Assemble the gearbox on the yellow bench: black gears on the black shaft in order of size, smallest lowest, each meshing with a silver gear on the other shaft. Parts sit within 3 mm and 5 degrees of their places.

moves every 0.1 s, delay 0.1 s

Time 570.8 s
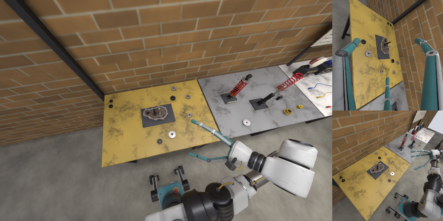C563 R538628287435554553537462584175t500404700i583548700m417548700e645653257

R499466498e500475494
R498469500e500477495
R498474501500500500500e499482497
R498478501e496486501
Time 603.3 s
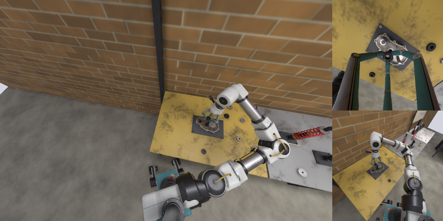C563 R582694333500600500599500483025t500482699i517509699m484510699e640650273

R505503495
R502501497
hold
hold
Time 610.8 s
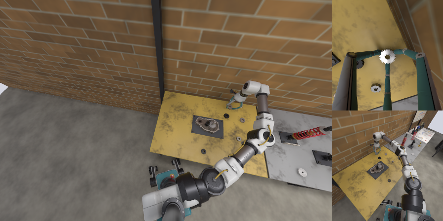C563 R648727377500600500595500532042t500472699i524514699m476514699e632657287

R492467492500496500500
R484456485500492500500
R471455474500488500500
R461459464500486500500
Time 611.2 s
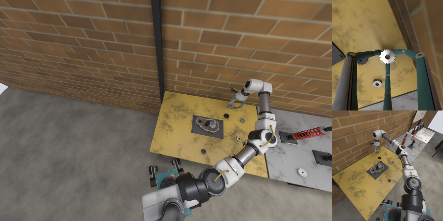C563 R646720375500600500593500536042t500473699i524514699m476514699e633655285

R453465457500484500500
R449469453500484500500
R447471451499483500500
R447472451499483501500
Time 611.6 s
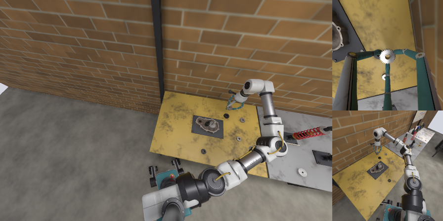C563 R633708363501600501586499551042t500473699i524514699m476514699e639652274

R446472451499483501500
R446472452499483501500
R446474451499483501500
R446477452499483501500
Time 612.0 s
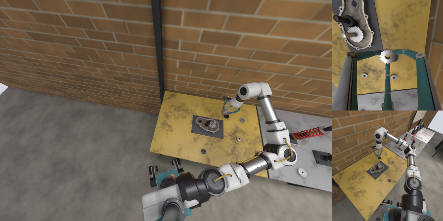C563 R617700348501600501575499566042t500473699i524514699m476514699e643649266

R449483453499484501500
R454489458499486501500e504501491
R465496468499490501500
R477501479
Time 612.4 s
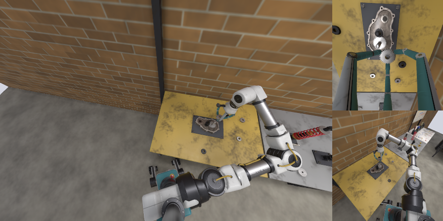C563 R601694334501600501562499578042t500473699i524514699m476514699e644648261

R487503488
R493503493
hold
R498499498500499500500
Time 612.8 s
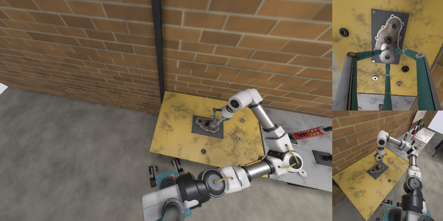C563 R595695329500600500558500581042t500473699i524514699m476514699e645649260

hold
hold
hold
hold
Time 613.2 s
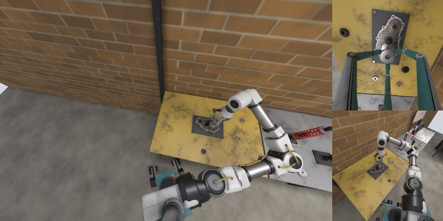C563 R595695329500600500558500582042t500473699i524514699m476514699e645649260

hold
R499501498i485493496m514490496
R498503498
R499506498
R499509498
R499516499i487492496m516492495
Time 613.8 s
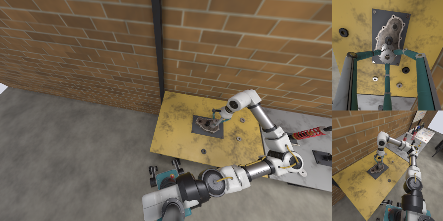C563 R595697328500600500558500582042t500473699i523514699m475513700e645649259

R499523499
R500530498
R500531498
R499527498
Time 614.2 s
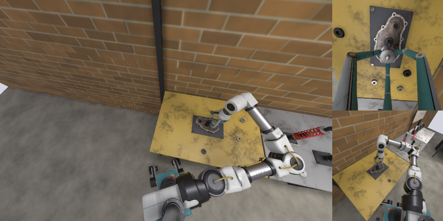C563 R595704328500600500558500582042t500473699i524514699m476514699e645649258

R499520498t500508498i489494497m511493497
R499512499t500503499i496498499m504498499
Rt500499500i501500500m499500500
Rt500499500i501501500m499500500
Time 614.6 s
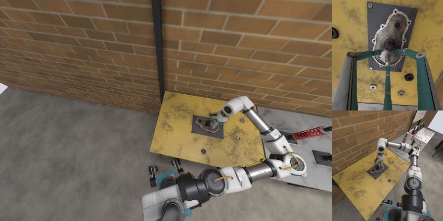C563 R595711328500600500558500582044t500472699i525514699m476515699e646648256

R499499499t500498500i501501500m498501500
Rt500498500i502501500m498501500
Rt500495500i504502500m496502500
hold
hold
